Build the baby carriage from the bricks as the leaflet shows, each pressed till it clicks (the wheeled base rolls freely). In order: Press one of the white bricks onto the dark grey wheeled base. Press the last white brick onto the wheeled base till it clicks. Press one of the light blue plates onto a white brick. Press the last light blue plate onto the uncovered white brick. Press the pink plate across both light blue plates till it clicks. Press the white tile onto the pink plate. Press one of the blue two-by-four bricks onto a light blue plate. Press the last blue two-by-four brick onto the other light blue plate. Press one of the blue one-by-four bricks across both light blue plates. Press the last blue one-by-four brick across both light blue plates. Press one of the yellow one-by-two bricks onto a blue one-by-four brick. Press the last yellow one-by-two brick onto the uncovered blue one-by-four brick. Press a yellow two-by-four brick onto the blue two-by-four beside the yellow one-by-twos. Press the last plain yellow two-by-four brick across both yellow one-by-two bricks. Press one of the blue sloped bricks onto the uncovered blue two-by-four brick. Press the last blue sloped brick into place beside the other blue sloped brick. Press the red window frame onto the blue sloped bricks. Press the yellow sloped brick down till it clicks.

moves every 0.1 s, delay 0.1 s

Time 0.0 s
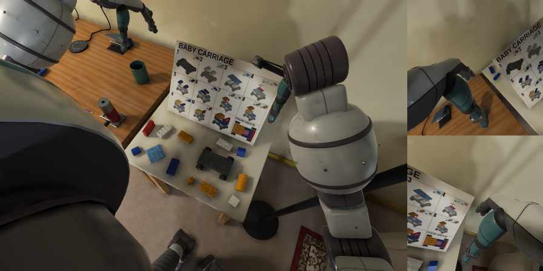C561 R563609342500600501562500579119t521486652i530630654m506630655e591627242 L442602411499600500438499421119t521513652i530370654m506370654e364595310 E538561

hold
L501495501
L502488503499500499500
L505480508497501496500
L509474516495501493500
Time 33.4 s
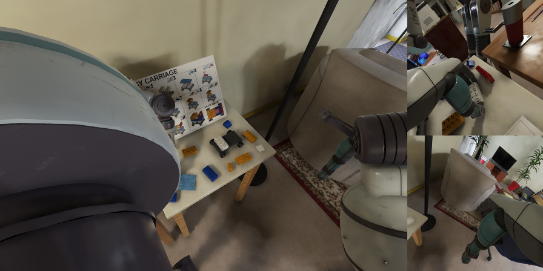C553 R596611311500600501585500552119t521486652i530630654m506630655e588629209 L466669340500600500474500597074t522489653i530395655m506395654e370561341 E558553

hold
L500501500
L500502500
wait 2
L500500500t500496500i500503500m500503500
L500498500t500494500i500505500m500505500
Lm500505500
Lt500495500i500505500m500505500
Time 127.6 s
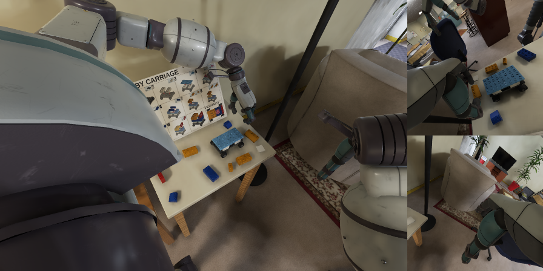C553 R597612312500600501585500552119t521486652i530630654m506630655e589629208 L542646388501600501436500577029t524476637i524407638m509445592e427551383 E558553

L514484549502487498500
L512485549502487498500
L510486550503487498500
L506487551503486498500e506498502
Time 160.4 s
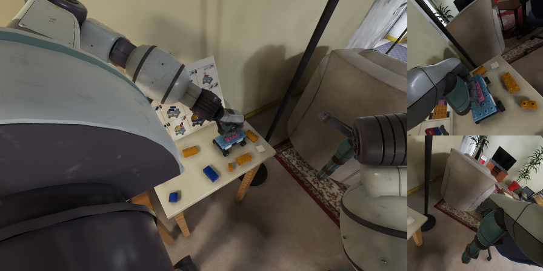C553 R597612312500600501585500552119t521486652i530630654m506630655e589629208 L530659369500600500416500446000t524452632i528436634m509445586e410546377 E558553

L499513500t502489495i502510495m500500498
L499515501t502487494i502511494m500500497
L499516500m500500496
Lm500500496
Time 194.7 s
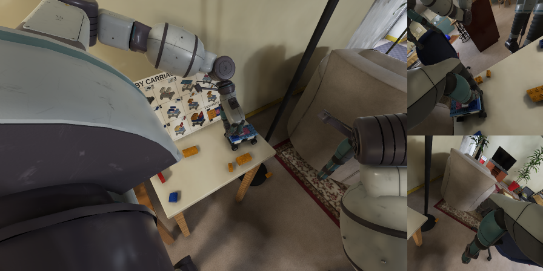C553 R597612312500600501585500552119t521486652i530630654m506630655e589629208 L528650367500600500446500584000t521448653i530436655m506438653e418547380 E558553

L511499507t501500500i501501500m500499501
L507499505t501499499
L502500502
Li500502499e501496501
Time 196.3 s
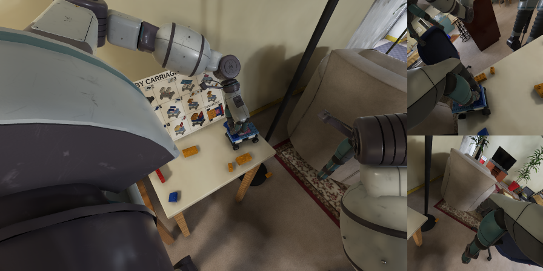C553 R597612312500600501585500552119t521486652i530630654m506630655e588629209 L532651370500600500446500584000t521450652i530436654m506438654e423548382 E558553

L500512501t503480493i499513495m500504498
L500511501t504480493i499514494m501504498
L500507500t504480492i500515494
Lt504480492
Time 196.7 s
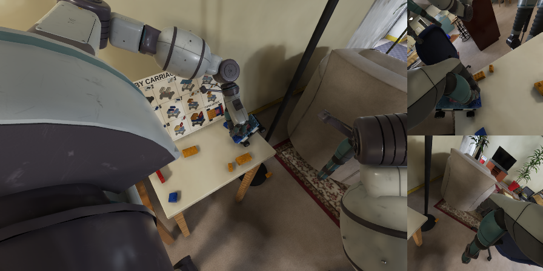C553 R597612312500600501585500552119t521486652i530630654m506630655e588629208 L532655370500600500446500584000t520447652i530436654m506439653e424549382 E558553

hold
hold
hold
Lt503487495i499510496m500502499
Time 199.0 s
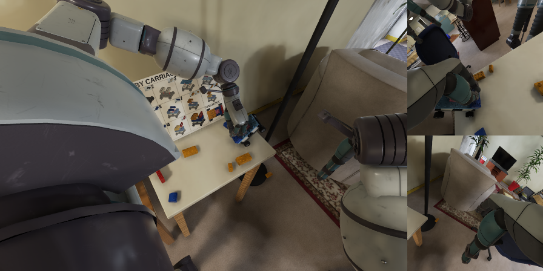C553 R597612312500600501585500552119t521486652i530630654m506630655e588629208 L532655370500600500446500584000t520450652i531435654m505437654e424549382 E558553

L500497500
L500497500
Li500502499
hold
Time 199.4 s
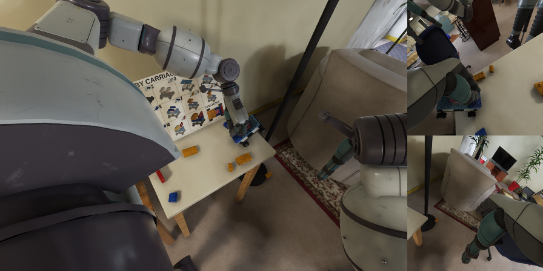C553 R597612312500600501585500552119t521486652i530630654m506630655e588629208 L532653370500600500446500584000t520450653i530435655m505437654e423549382 E558553

hold
hold
Lm501500500
hold
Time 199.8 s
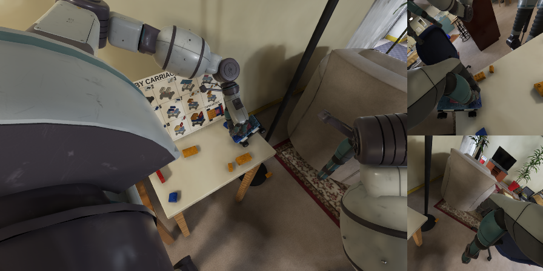C553 R597612312500600501585500552119t521486652i530630654m506630655e588629208 L532653370500600500446500584000t520450653i530435655m505437654e423549382 E558553

hold
hold
hold
L500499500
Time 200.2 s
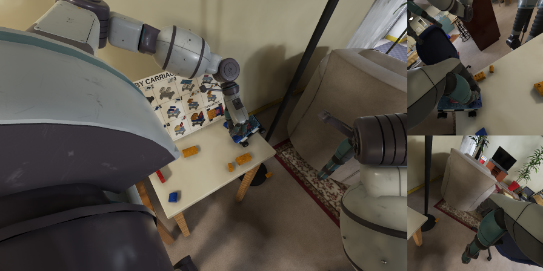C553 R597612312500600501585500552119t521486652i530630654m506630655e588629208 L532653370500600500446500584000t520450653i530435655m506437654e423549382 E558553

L500498500t501498499
L500497500
L499497500
L498497500
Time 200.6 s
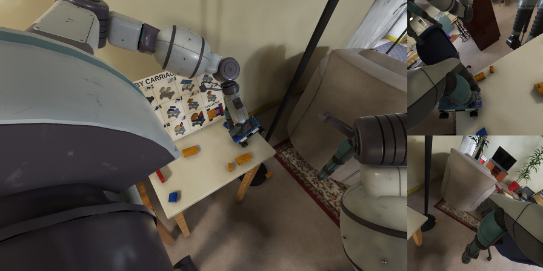C553 R597612312500600501585500552119t521486652i530630654m506630655e588629208 L532653370500600500446500584000t520450653i530435655m506437654e423549382 E558553

L498498500
L498498499
hold
L499499500
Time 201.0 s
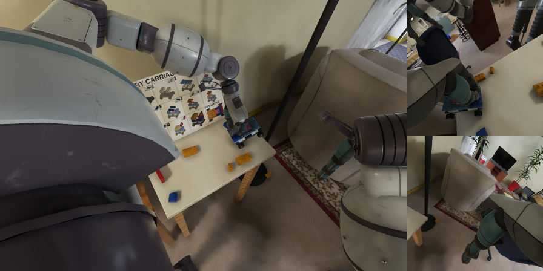C553 R597612312500600501585500552119t521486652i530630654m506630655e588629208 L531651370500600500446500584000t520450652i530436655m506437654e422548381 E558553

L498499500
L498500499
L498500499
L498501500t502493498i499505498m500501499
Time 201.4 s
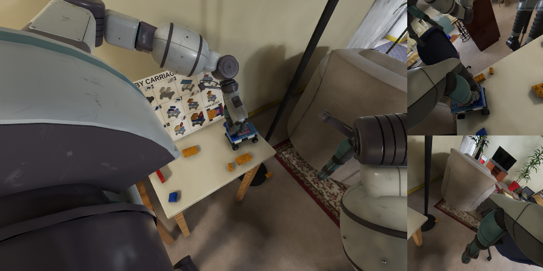C553 R597612312500600501585500552119t521486652i530630654m506630655e588629208 L531650370500600500446500584000t520450652i530436655m506437654e421547381 E558553

L498500500t503485495i499510496m500504498
Lt504477492i499515494m500507497
hold
L500499500
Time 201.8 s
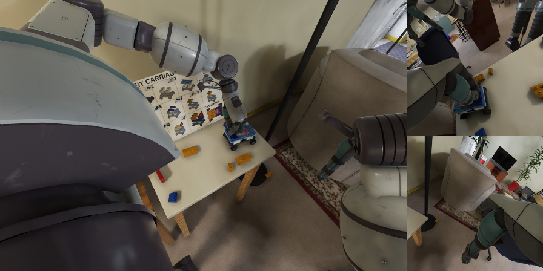C553 R597612312500600501585500552119t521486652i530630654m506630655e588629208 L530650369500600500446500584000t520447652i530436654m506438653e420547381 E558553

Lt504484494i499512495m500504498
L500499500t503487495i499510495m500503498
Li499510495
Lt504485494i500512495
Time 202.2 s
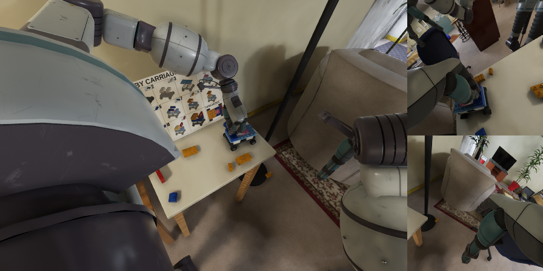C553 R597612312500600501585500552119t521486652i530630654m506630655e588629208 L530650369500600500446500584000t520447652i529436655m505438654e420547381 E558553

Lt504486495i500512496
L501500500t502494498i500506498m501501500
L505499502t501501500i500501500m500499501
L509498504t501501500
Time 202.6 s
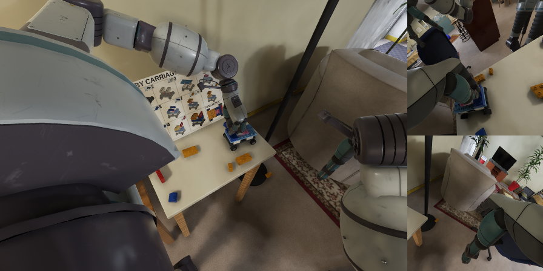C553 R597612312500600501585500552119t521486652i530630654m506630655e588629208 L530650369500600500446500584000t520447652i530435655m506437654e420547381 E558553

L515498506
L518500506t501499499
L516503505
L511505504
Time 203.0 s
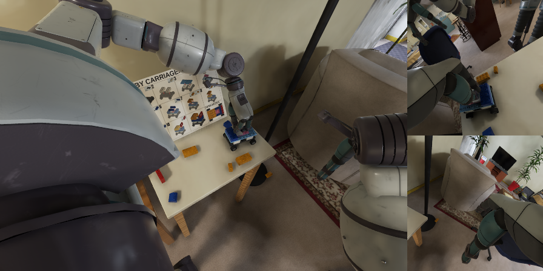C553 R597612312500600501585500552119t521486652i530630654m506630655e588629208 L537649372500600500446500584000t520449652i530435655m505437654e425549382 E558553

L506507502
L502508501
L500506500m501500500
L499504500
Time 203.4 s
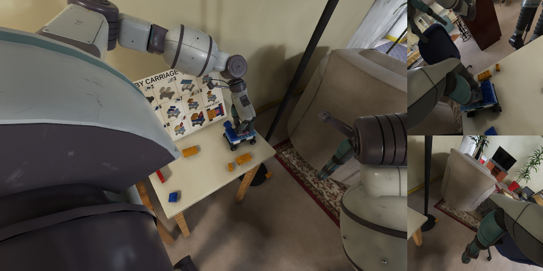C553 R597612312500600501585500552119t521486652i530630654m506630655e588629208 L539652373500600500446500584000t520449652i530435655m505437654e428551383 E558553

L497502499
L494501498t501498500
L489501496
L484501495i500501499
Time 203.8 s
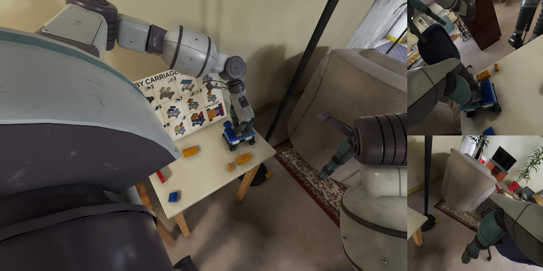C553 R597612312500600501585500552119t521486652i530630654m506630655e588629208 L537653372500600500446500584000t520450652i530436655m506437654e428551383 E558553

L480501493
L477502491
L475501491
L476501491t502490497i499507498m500503498
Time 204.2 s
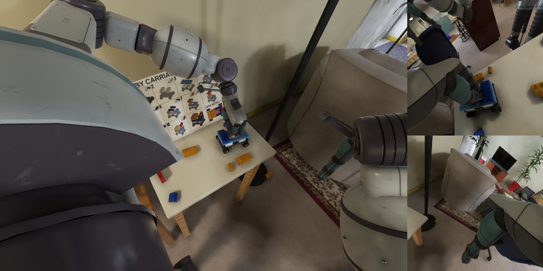C553 R597612312500600501585500552119t521486652i530630654m506630655e588629208 L529653369500600500446500584000t520449652i531436654m506437654e421548381 E558553

L478501492t503482493i499512495m500506497
L481501494t504478491i499515493m500507496
L487501496t504479492
L492501497i498514494
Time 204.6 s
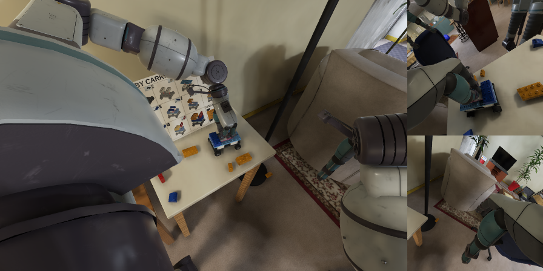C553 R597612312500600501585500552119t521486652i530630654m506630655e588629208 L520653366500600500446500584000t520447652i532437654m506438653e414545378 E558553

L496501498
hold
hold
hold
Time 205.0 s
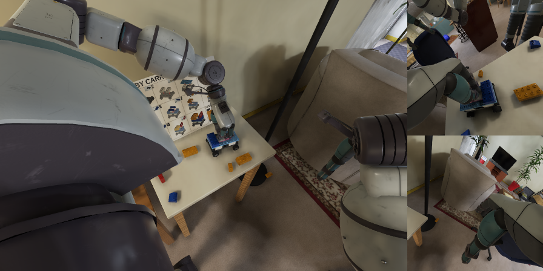C553 R597612312500600501585500552119t521486652i530630654m506630655e588629208 L519653365500600500446500584000t520446652i531437654m506438653e412544377 E558553

L500492500t504485494i499509496m501501499
L500481500t502508500i500489501m500487501
L500466500500498500500t502531502i502464502m499466502
L498456500500495500500t502537503i500463501m500462502
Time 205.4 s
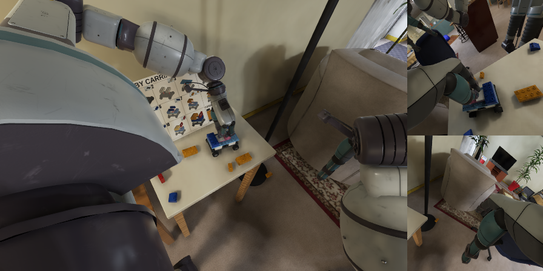C553 R597612312500600501585500552119t521486652i530630654m506630655e588629208 L518648365500600500446500584000t521449651i531431655m506430654e410543377 E558553

L495448501500490500500t500535501i498477500m500474500
L492446501499486500500t500519499i498488498m501487498
L490446500499482500500m500495499e467482479
L487447501499480501500e464484475
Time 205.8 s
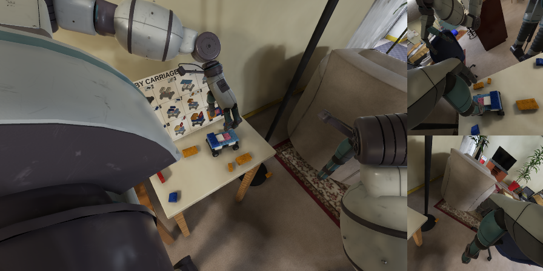C553 R597612312500600501585500552119t521486652i530630654m506630655e588629208 L516626365500600500433500574070t521488653i530398655m506396654e400535372 E558553

L483448501498480501500
L479450501498481500500
L477450503499480500500
L473453503499480500500
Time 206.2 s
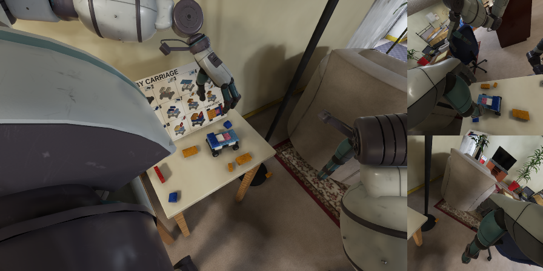C553 R597612312500600501585500552119t521486652i530630654m506630655e588629208 L509604366499600499415500552074t522489653i530395654m506395654e385528360 E558553

L469456503499480500500e463484458
L465458504498481500500e464487455
L462462506498481500500e465487452
L459466508499481500500e469486450
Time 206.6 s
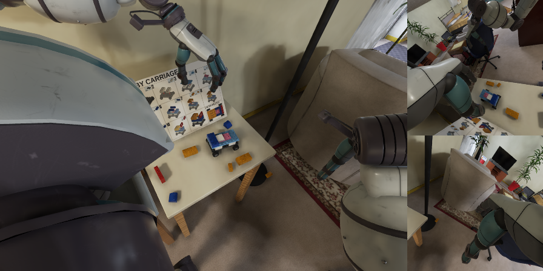C553 R597612312500600501585500552119t521486652i530630654m506630655e588629208 L496586367500600497403500526074t522489653i530395654m506395654e369521342 E558553

L456470510499480501500e470486448
L454474511498480501500
L452479513499480500500
L451484516499481500500
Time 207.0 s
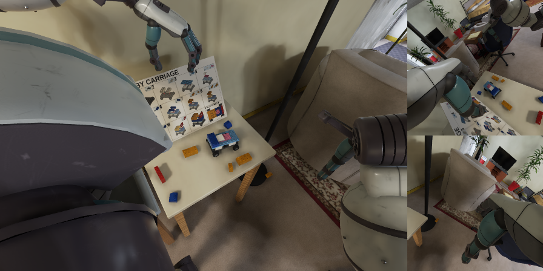C553 R597612312500600501585500552119t521486652i530630654m506630655e589629208 L478574371500600495400500497074t522489653i530395654m506395654e357516321 E558553

L450490519499481500500
L450495522499480500500
L452501524499480500500
L453506526499481501500
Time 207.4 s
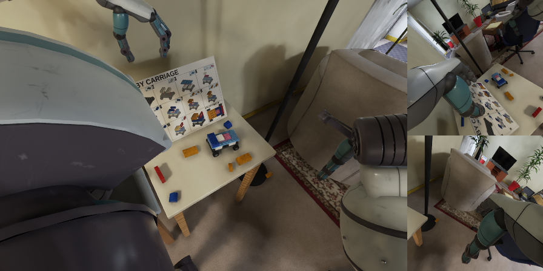C553 R597613312500600501585500552119t521486652i530630654m506630655e588629208 L457570380503600495405501468074t522489653i530395654m506395654e350512301 E558553

L455512529499481501500
L457517530499480500500
L460522531500480500500
L463526531500480500500
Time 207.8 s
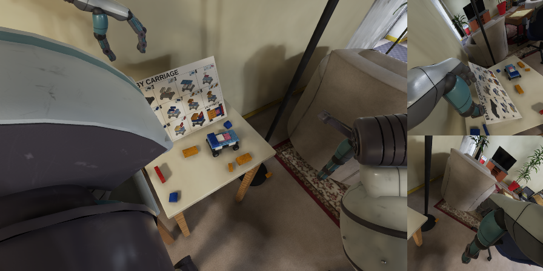C553 R597613312500600501585500552119t521486652i530630654m506630655e588629208 L438575391505600493418500443074t522489653i530395654m506395654e348509291 E558553

L466530531500480500500
L469533531500481500500
L473537530500481501500
L475539529501480501500
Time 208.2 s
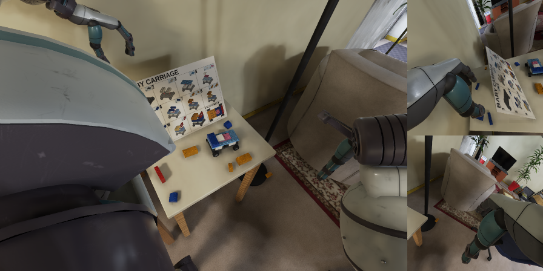C553 R597612312500600501585500552119t521486652i530630654m506630655e588629208 L424588404507600494437500422074t522489653i530395654m506395654e349506292 E558553

L478542527501480500500
L480544525501481500500
L483543521500482500500e519477535
L487540518500484500500e525472540
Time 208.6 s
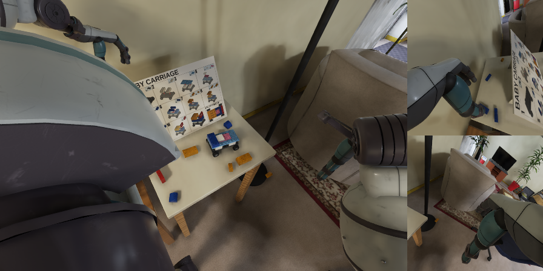C553 R597612312500600501585500552119t521486652i530630654m506630655e589629208 L414605415509599496462499408074t522489653i530395654m506395654e354500302 E558553

L490537515501485500500e525477540
L493534511501487500500e513498529
L494532509500489500500e498522514
L493533509500488500500e488539505
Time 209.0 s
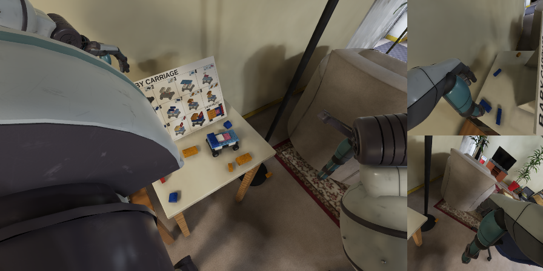C553 R597612312500600501585500552119t521486652i530630654m506630655e588629208 L409619421511599498482500402074t522489653i530395654m506395654e361493315 E558553

L492540511500485500500e485551504
L492548512501482500500e488554508
L495554511501481500500e495551514
L498554509501482500500e502543520
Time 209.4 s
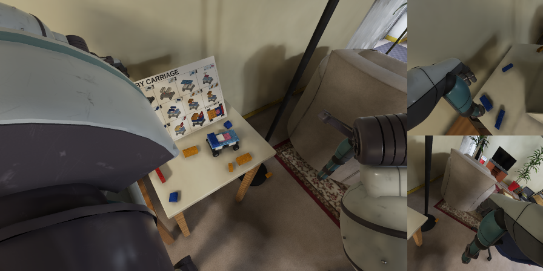C553 R597612312500600501585500552119t521486652i530630654m506630655e589629208 L406637425512599500504499400074t522489653i530395654m506395654e357511319 E558553

L499553506500485500500e505538521
L500549504500490500500e504539517
L500540502501494501500e502534510
L500529501e502525507
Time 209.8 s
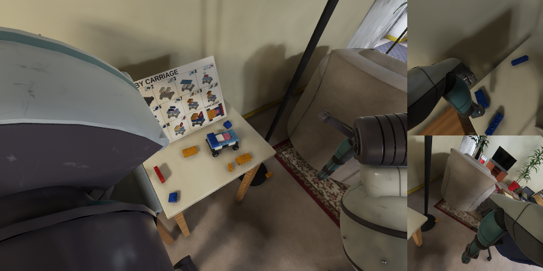C553 R597612312500600501585500552119t521486652i530630654m506630655e588629208 L405658427513599502523499403074t522489653i530395654m506395654e358527326 E558553

L500516499e502513504
Le500504500
hold
hold
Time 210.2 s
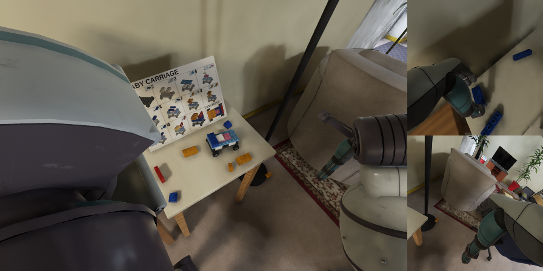C553 R597612312500600501585500552119t521486652i530630654m506630655e588629208 L405664427512599503524500403074t522489653i530395654m506395654e359534328 E558553

L500505499499500500500
L501510499
L501512500
L500511500
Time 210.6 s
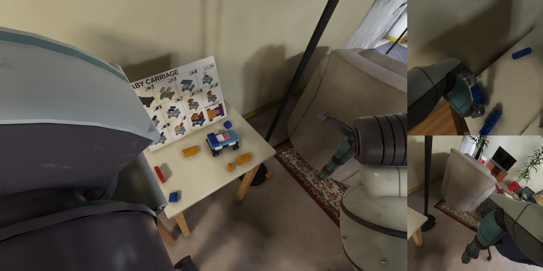C553 R597612312500600501585500552119t521486652i530630654m506630655e588629208 L405667427512599503524500403074t522489653i530395654m506395654e359535329 E558553

L500508500
L500506500
hold
hold
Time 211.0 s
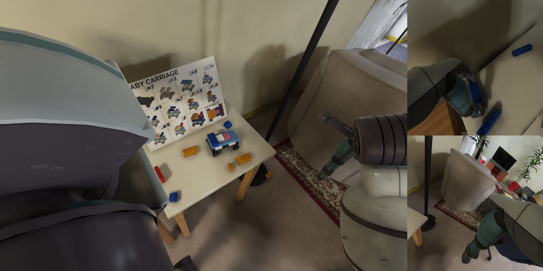C553 R597612312500600501585500552119t521486652i530630654m506630655e588629208 L405670427512599503524500403074t522489653i530395654m506395654e360537330 E558553

hold
L500500500t500496500i500502500m500502500
L500499500t500492500i500506500m500505500
hold
Li500505500m500505500
Lt500496500i500505500m500505500
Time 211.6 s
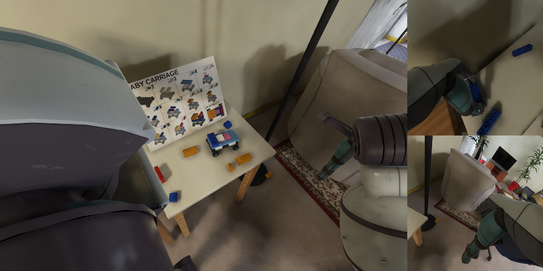C553 R597612312500600501585500552119t521486652i530630654m506630655e588629208 L405669427512599503524500403063t522483653i530400654m506399654e360537330 E558553

Lt500501500i499500500m500505500
Lt500496500i500503500m500501500
Lt501484498i500509499m500503499
Lt501473496i500516498m500506499
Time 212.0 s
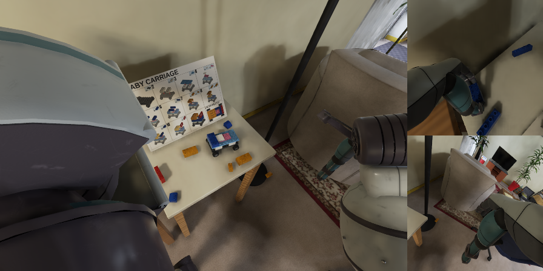C553 R597612312500600501585500552119t521486652i530630654m506630655e588629208 L405669427512599503525500403061t522484653i530402654m506402655e360537330 E558553

Lt502472495i500517497m500508498
Lt502471495i500520497m500511498
hold
L500498500i499520497
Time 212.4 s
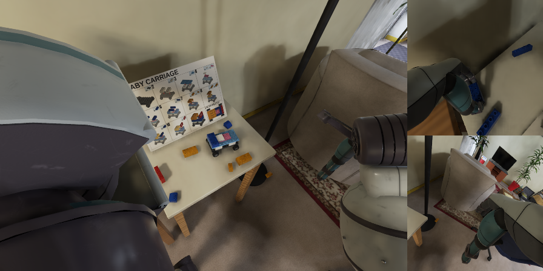C553 R597612312500600501585500552119t521486652i530630654m506630655e588629208 L405669427512599503524500403058t522481653i530403654m506402654e360537330 E558553

L500491500t502471494i499519497
L501481500
L502469500
L505459501500499500500
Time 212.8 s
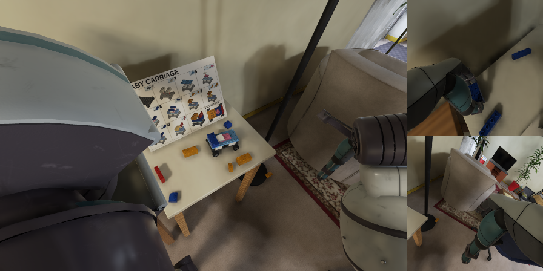C553 R597612312500600501585500552119t521486652i530630654m506630655e589629208 L405664427512599503524500403058t521481653i530403654m505403654e359534329 E558553

L509452503
L514450505e500471494
L519450507500499500500
L524452508
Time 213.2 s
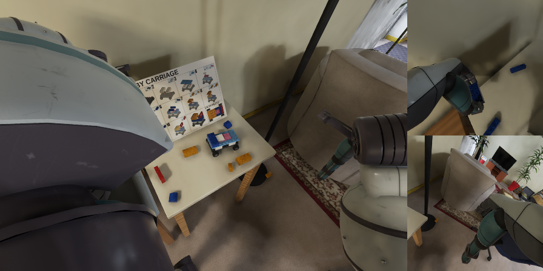C553 R597612312500600501585500552119t521486652i530630654m506630655e588629208 L410644429512599503526500403057t522481653i530403654m505402654e358522326 E558553

L528455509
L531458510
L535460510499499499500e506492508
L538462511
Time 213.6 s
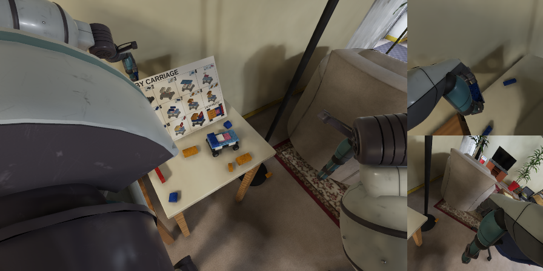C553 R597612312500600501585500552119t521486652i530630654m506630655e588629208 L422625433512599503526500404057t522481653i530403654m505402654e360513327 E558553

L540465510500499500500
L542468510
L544470509
L546472507500499500500e512510521
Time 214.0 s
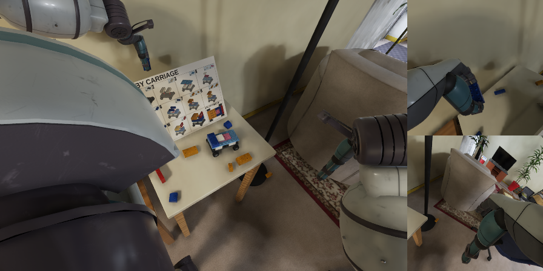C553 R597613312500600501585500552119t521486652i530630654m506630655e589629208 L439611437512599503528500404057t522481653i530403654m505402654e364513332 E558553

L547474504
L549476503
L550479500
L551481497500499500500
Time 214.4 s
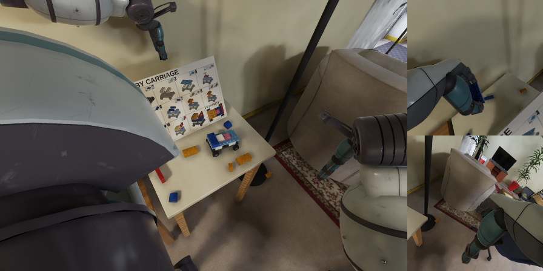C553 R597612312500600501585500552119t521486652i530630654m506630655e589629208 L459600439512599503529500404057t522481653i530403654m505402654e370516342 E558553

L551484492
L551487488500499500500
L550490483e523518526
L549493479500499500500
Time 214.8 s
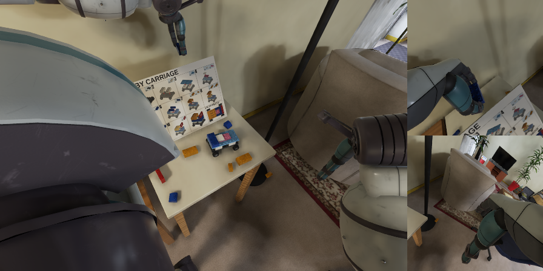C553 R597612312500600501585500552119t521486652i530630654m506630655e588629208 L480594435512599504530500405057t522481653i530403654m505402654e379520353 E558553

L548497474
L545501470
L542505466
L539508464499499500500
